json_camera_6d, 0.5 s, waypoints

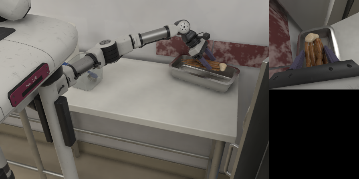R 364 -128 1343, 67 70 24, -43 63 -64, 64. Camera 788, -2 -82 -58
{"arm": {"position": [0.364, -0.128, 1.343], "rotation": [0.604, -0.324, -0.729, -0.434, 0.633, -0.641], "gripper": 0.064}}

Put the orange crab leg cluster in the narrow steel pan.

{"arm": {"position": [0.365, -0.133, 1.350], "rotation": [0.578, -0.297, -0.760, -0.481, 0.629, -0.611], "gripper": 0.060}}
